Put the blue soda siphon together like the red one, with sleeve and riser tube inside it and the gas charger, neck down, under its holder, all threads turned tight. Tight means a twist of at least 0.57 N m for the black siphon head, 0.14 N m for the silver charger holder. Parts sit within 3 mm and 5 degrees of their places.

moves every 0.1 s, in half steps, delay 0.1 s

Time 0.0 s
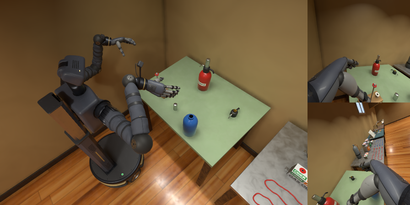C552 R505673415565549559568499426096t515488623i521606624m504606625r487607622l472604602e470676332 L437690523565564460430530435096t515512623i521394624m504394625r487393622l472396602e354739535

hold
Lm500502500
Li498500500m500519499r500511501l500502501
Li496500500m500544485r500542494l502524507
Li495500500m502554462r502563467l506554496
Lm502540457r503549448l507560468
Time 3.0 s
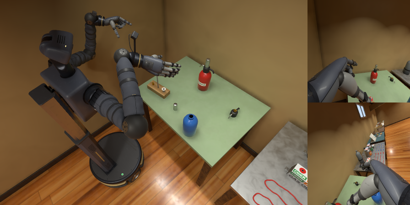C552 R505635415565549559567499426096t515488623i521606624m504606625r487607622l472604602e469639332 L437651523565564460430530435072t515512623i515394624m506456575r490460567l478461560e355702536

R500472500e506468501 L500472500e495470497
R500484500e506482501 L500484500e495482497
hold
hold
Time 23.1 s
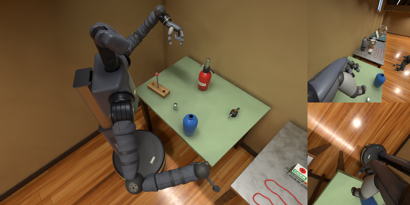C552 R545759330552560561437575480027t515518625i515576625m506544574r490540566l479539560e457715300 L519661492494574433401503512029t515484624i515424626m507456574r490460566l479461559e450686551

R448592530515514520500 L480458579496478502500e459478513
R445590530515512520500 L480458579496478502500
R441588533515512520500 L482460575496480502500
R437584535515514520500 L484464569496482502500
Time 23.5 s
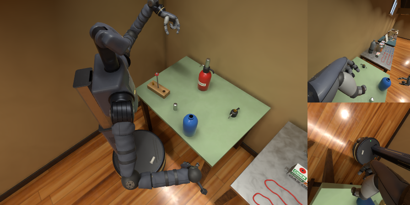C552 R534779337550560563426567495027t515518625i515576625m506544574r490540566l479539560e451722306 L515652508505572430400502495029t515484624i515424626m507456574r490460566l479461559e441682554

R435580538513514521500 L488472553499486502500
R432578539513512521500 L491482535499490502500
R430574539513512521500 L496490517
R427572542511514520500 L499498504500498500500
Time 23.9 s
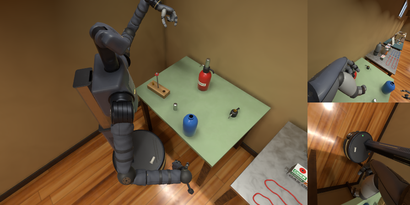C552 R519796345547561564417555509027t515518625i515576625m506544574r490540566l479539560e443728313 L513647518510570430401501486029t515484624i515424626m507456574r490460566l479461559e437679555

R425566546511514520500
R421564545511512520500
R421560545510512521500 L500500500
R418556548510512521500
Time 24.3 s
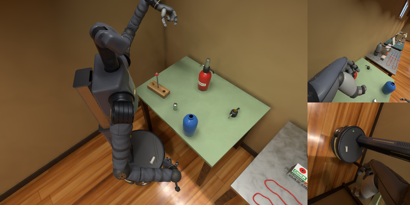C552 R503810355544562565411541522027t515518625i515576625m506544574r490540566l479539560e435732320 L513647519511570430401501485029t515484624i515424626m507456574r490460566l479461559e437679555

R417552550510512521500
R416548552508512520500
R415542553508512520500
R414540555508510520500
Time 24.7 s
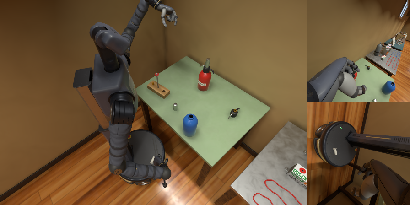C552 R485821366541564565409525532027t515518625i515576625m506544574r490540566l479539560e428734327 L513647519511570430401501486029t515484624i515424626m507456574r490460566l479461559e437678555

R411536556508510520500
R413532557508510520500
R416526556506510519500
R421522552505510518500
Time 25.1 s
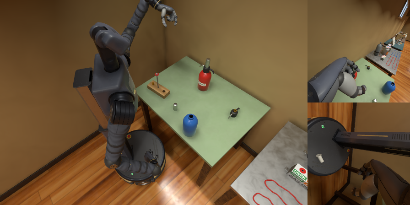C552 R466829378536566566409510540027t515518625i515576625m506544574r490540566l479539560e420735335 L513647519511570430401501486029t515484624i515424626m507456574r490460566l479461559e437678555

R440516539505508513500
R460510526503504509500e492496504
R482504512e500496493
hold
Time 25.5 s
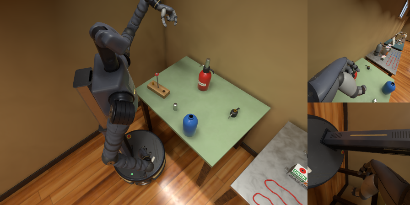C552 R455832386534567566411501545027t515518625i515576625m506544574r490540566l479539560e416735340 L513647519511570430401501485029t515484624i515424626m507456574r490460566l479461559e437678555

hold
hold
R500500500
R500504500 L500504500
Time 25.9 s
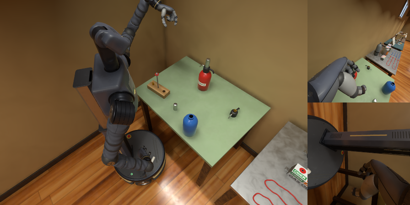C552 R454832385534567566411500545027t515518625i515576625m506544574r490540566l479539560e416734339 L513647519511570430401501486029t515484624i515424626m507456574r490460566l479461559e437679555

R500512500e500512500 L500512500e500512500
R500522500e498524499 L500522500e500522500
R500530500e498532499 L500530500e500530500
R500536500e500538500 L500536500e500538500
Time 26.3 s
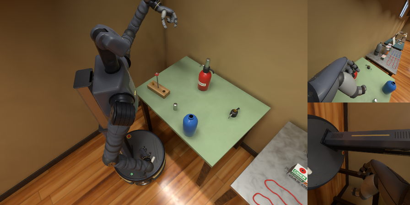C552 R454835386533567566411500545027t515518625i515576625m506544574r490540566l479539560e416737339 L513650519511570430401501486029t515484624i515424626m507456574r490460566l479461559e437681555

R500546500e503544502 L500546500e501546498
R500552500e508548503 L500552500e502554497
R501550498e508546503 L500550500e501552498
R500544500e502542501 L500544500e500544500
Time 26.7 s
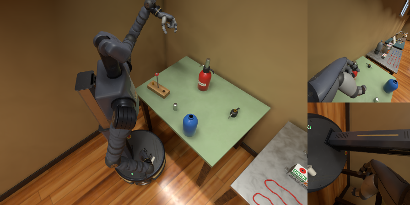C552 R454845386533567566411500545027t515518625i515576625m506544574r490540566l479539560e417746340 L513660519511570430401501486029t515484624i515424626m507456574r490460566l479461559e437691555

R500540500e500542500 L498540499e500540500
R500540500e500542500 L498540499e500540500
R500540500e498540499 L500538500e500538500
R500542500e500542500 L500540500e500540500
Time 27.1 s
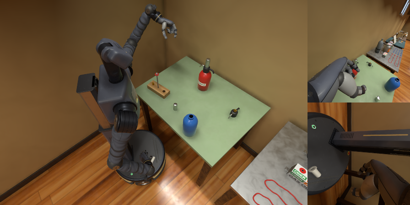C552 R455854385534567566411500545027t515518625i515576625m506544574r490540566l479539560e417755340 L513670519511570430401501486029t515484624i515424626m507456574r490460566l479461559e437701554

R498540499e498542499 L500540500e500540500
R500542500e500542500 L501544498e500542500
R500540500e500542500 L500540500e500540500
R500540500e500540500 L500540500e500538500
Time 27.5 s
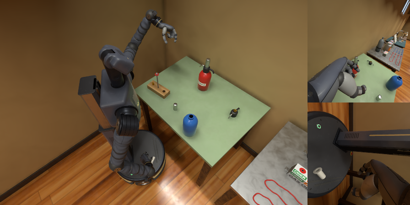C552 R454863386534567566411500545027t515518625i515576625m506544574r490540566l479539560e417764340 L513678519511570430401501486029t515484624i515424626m507456574r490460566l479461559e437709554

R500538500e498540499 L500538500e500538500
R500542500e500542500 L500542500e500542500
R500542500e498542499 L500540500e500540500
R500542500e500542500 L500542500e500542500
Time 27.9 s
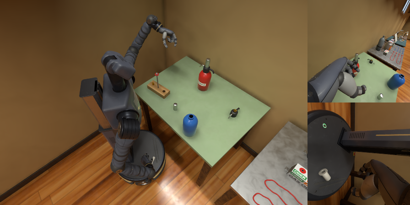C552 R454872386533567566411500545027t515518625i515576625m506544574r490540566l479539560e417773340 L513687519511570430401501486029t515484624i515424626m507456574r490460566l479461559e437718555

R498542499e500542500 L500542500e500542500
R500540500e500542500 L498542499e500540500
R500540500e498542499 L500540500e500538500
R500542500e500542500 L500542500e500542500
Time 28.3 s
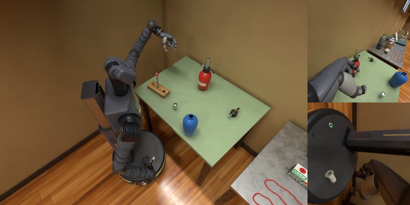C552 R455881386534567566411500545027t515518625i515576625m506544574r490540566l479539560e417782340 L513696519511570430401501486029t515484624i515424626m507456574r490460566l479461559e437727555

R500542500e500542500 L500542500e500540500
R500540500e500542500 L501540498e500540500
R500542500e500542500 L500540500e500540500
R500542500e500542500 L500542500e500544500
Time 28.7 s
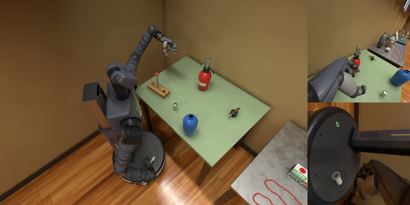C552 R454890386533567566411500545027t515518625i515576625m506544574r490540566l479539560e417790340 L513705519511570430401501486029t515484624i515424626m507456574r490460566l479461559e437736555

R500540500e500542500 L500542500e500542500
R500536500e497540498 L500538500e499536502
R500530500e492538494 L498530499e498528503
R498522499e493528495 L498520499e498520503
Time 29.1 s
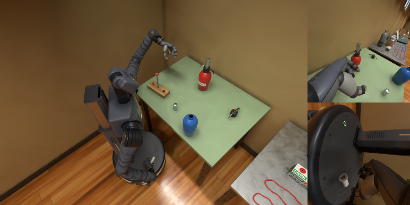C552 R455898386534567566411500545027t515518625i515576625m506544574r490540566l479539560e417799340 L513713519511570430401501486029t515484624i515424626m507456574r490460566l479461559e437744555

R498514499e498516499 L500512500
hold
hold
hold
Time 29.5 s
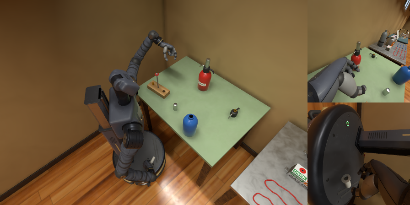C552 R454900385533567566411500545027t515518625i515576625m506544574r490540566l479539560e416803339 L513715519511570430401501485029t515484624i515424626m507456574r490460566l479461559e437747555

hold
R503506502
R504512505502502501500
R506522509
R506528509
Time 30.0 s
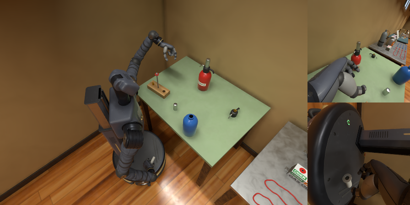C552 R455902386534567566411500545027t515518625i515576625m506544574r490540566l479539560e417804340 L513716519511570430401501485029t515484624i515424626m507456574r490460566l479461559e437747555

R508530510
R505528511
R505524511
R503522509t500505500i500496500
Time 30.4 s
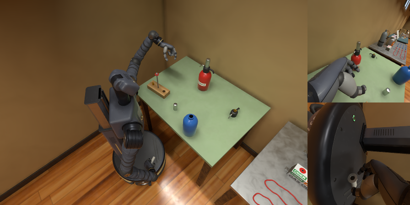C552 R456908388534567566411500546027t515518625i515576625m506544574r490540566l479539560e423807343 L513716519511570430401501485029t515484624i515424626m507456574r490460566l479461559e437747555

R503518507t500506500i500495500
R504512505
R502506501t500505500i500495500
R502502501500502500500t500504500i500495500
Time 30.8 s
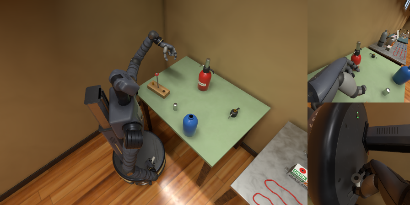C552 R457911390534567566411500546019t515523625i515571625m506544574r490540566l479539560e427809346 L513716519511570430401501485029t515484624i515424626m507456574r490460566l479461559e437747555

R500502500t500505500i500495500
Rt500505500i500495500
Rt500505500i500495500
Rt500505500i500495500
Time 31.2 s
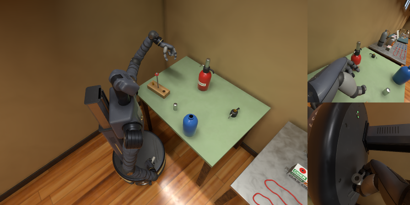C552 R457912390534567566411500546011t515529625i516565626m506544574r490540566l479539560e427809346 L513716519511570430401501486029t515484624i515424626m507456574r490460566l479461559e437747555

Rt500503499i500496499m500500499r500500499l500500499
Rt500507497i501492497m500500497r500500498l500501498
Rt501511496i502488496r500500497l501500497
Rm500500497r500500497l501500497
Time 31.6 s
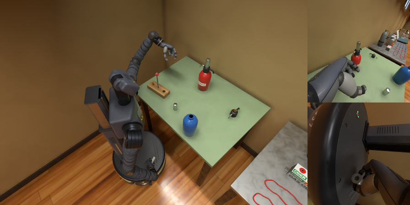C552 R457912390534567566411500546009t515530624i515564625m506544573r490540565l479539558e427809346 L513716519511570430401501486029t515484624i515424626m507456574r490460566l479461559e437747555

Rt501511497i501490497m500500497r500500497
Rm500500497r500500497l500500497
R500498500m500500497r500500497
R500492500
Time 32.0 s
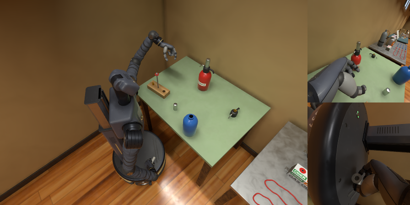C552 R457912390534567566411500546009t515530624i515563625m506544569r490540561l479539555e427809346 L513716519511570430401501486029t515484624i515424626m507456574r490460566l479461559e437747555

R500484500m500500497r500501497l500501498
R500474500
R500464500m500500497l500501498
R500458500m500500497r499501498
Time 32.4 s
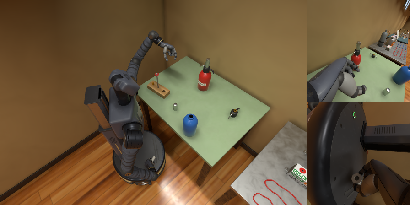C552 R457907390534567566411500546009t515530624i515563625m506544566r490541558l479540553e424807345 L513716519511570430401501486029t515484624i515424626m507456574r490460566l479461559e437747555

R500460500
R500470500m500501498r500501499l500501499
R500480500
R500490500r500502499l500501499
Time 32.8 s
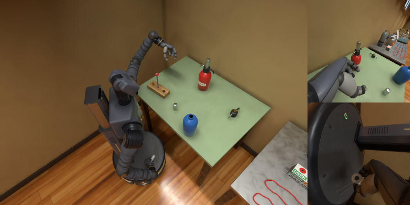C552 R457900390534567566411500546009t515530624i515563625m507545563r490542557l478541551e417804342 L513716519511570430401501486029t515484624i515424626m507456574r490460566l479461559e437747555

R500496500
hold
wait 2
R500496500 L498494499
R500488500e501488498 L498486499e500486500
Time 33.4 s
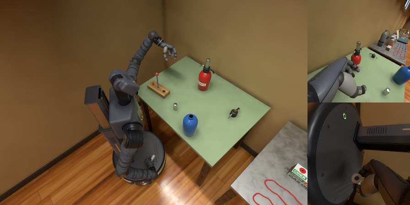C552 R457899390534567566411500546009t515530624i515563625m507545562r490543556l478542551e416804341 L513716519511570430401501486029t515484624i515424626m507456574r490460566l479461559e437747555

R500478500e503476499 L500478500e501478498
R500470500e504468501 L500470500e501470498
R500462500e502462501 L501464498e500462500
R500454500e498456499 L500454500e500454500
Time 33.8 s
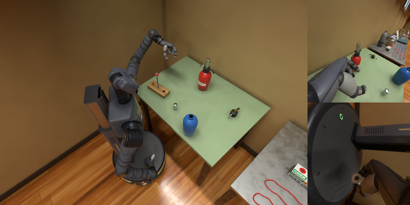C552 R457895390534567566411499546009t515530624i515563625m507545562r490543556l478542551e416799341 L513711519511570430401501485029t515484624i515424626m507456574r490460566l479461559e437743555

R500448500e495454497 L500446500e499446502
R500448500e493454495 L500446500e498444503
R500454500e497458498 L500452500e499452502
R500458500e500460500 L500458500e500458500
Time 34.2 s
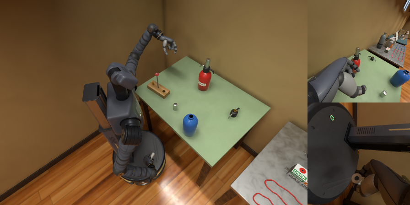C552 R457884390534567566411500546009t515530624i515563625m507545562r490543556l478542551e415790340 L513700519511571430401501486029t515484624i515424626m507456574r490460566l479461559e436732555

R500462500e502460501 L500462500e501462498
R500460500e502460501 L500460500e500460500
R500460500e502460501 L501460498e501462498
R500458500e500458500 L500458500e500458500
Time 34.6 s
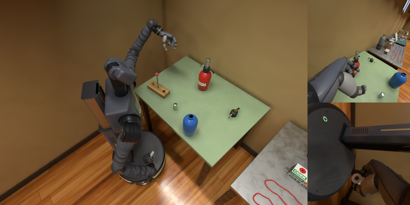C552 R457875390534567566411499546009t515530624i515563625m507545562r490543556l478542551e415781340 L513692519511570430401501486029t515484624i515424626m507456574r490460566l479461559e436723555

R500460500e502458501 L500460500e500460500
R500456500e500458500 L500458500e500458500
R500458500e500458500 L501458498e503458499
R500456500t500511497e500458500 L500456500e500456500
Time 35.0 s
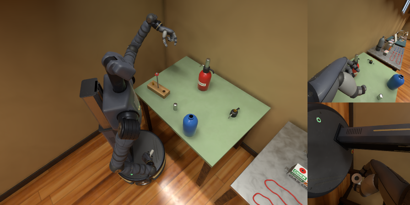C552 R457866390534567566411499546009t515530624i515563625m507545562r490543556l478542551e415772340 L513683519511570430401501486029t515484624i515424626m507456574r490460566l479461559e436714555

R500458500e502458501 L500458500e500458500
R500458500e502458501 L500458500e500458500
R500458500e500458500 L500456500e500456500
R500458500e500458500 L500458500e500458500
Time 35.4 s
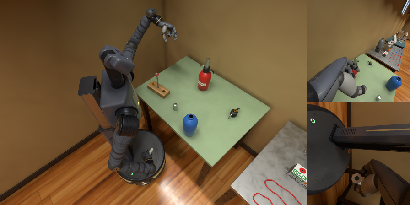C552 R457857390534567566411499546009t515530624i515564625m507545562r490543556l478542551e415763340 L513674519511570430401501486029t515484624i515424626m507456574r490460566l479461559e436705555

R498458499e502458501 L498460499e500460500
R500456500e500456500 L498456499e500458500
R500458500e502458501 L500456500e503458499
R500458500e502458501 L500458500e503458499
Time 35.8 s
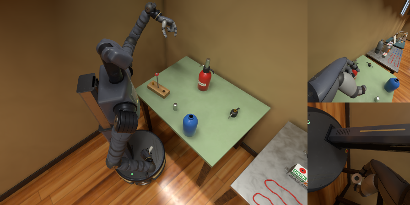C552 R457848390534567566411499546009t515530624i515564625m507545562r490543556l478542551e415754340 L513664519511570430401501486029t515484624i515424626m507456574r490460566l479461559e436696555

R500456500e500458500 L501458498e500456500
R500456500e500458500 L500456500e500456500
R500456500e500458500 L500456500e500456500
R500460500e503458499 L500458500e500460500
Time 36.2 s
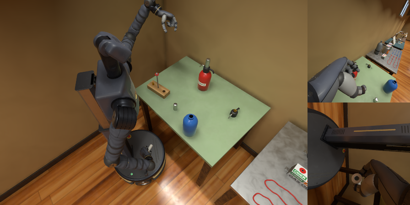C552 R457839390534567566411500546009t515530624i515564625m507545562r490543556l478542551e415744340 L513655519511571430401501486029t515484624i515424626m507456574r490460566l479461559e437687555

R500466500e506462502 L500466500e501466498
R500474500e509468504 L500474500e502476497
R500482500e505480503 L500484500e502486497
R500492500
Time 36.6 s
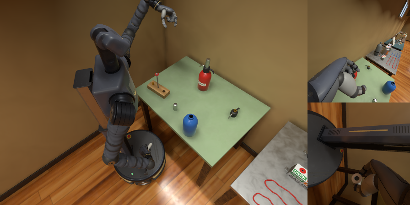C552 R457831390534567566411499546009t515530624i515564625m507545562r490543556l478542551e416736341 L513648519511570430401501486029t515484624i515424626m507456574r490460566l479461559e437679555

hold
hold
hold
hold
R509494494501498496500
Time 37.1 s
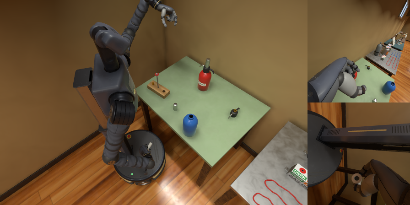C552 R457830390534567566411500546009t515530624i515564625m507545562r490543556l478542551e416735341 L513647519511570430401501486029t515484624i515424626m507456574r490460566l479461559e437679555

R521490487500494490500
R538482480501488481500
R550474473501484474500 L501498498
R557470469499482470500
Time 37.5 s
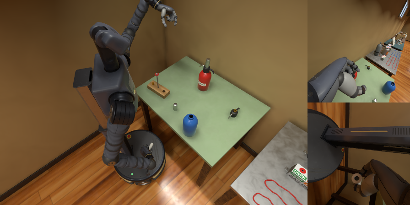C552 R461828388536564568410506542009t515530624i515564625m507545562r490543556l478542551e417735339 L513647519511570430401501486029t515484624i515424626m507456574r490460566l479461559e437679555

R559466470500480468500
R560464473501478467500
R557462476501478467500
R554460481501478467500
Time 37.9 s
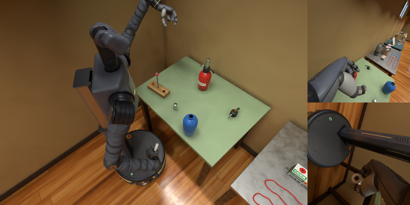C552 R474821382539555573408527529009t515530624i515564625m507545562r490543556l478542551e420734333 L513647519511570430401501486029t515484624i515424626m507456574r490460566l479461559e437679555

R551458482501478470500
R550458483501478470500
R548456487501478470500
R544456489501476470500
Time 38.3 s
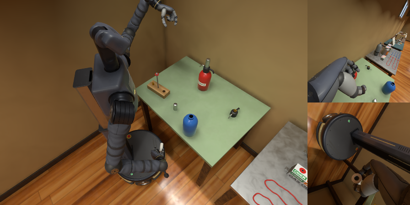C552 R485812378539545580414548514009t515530624i515564625m507545562r490543556l478542551e423732327 L513647519511570430401501486029t515484624i515424626m507456574r490460566l479461559e437679555

R543454491501476470500
R541454494501476470500
R539452495501476470500
R536452498501474470500
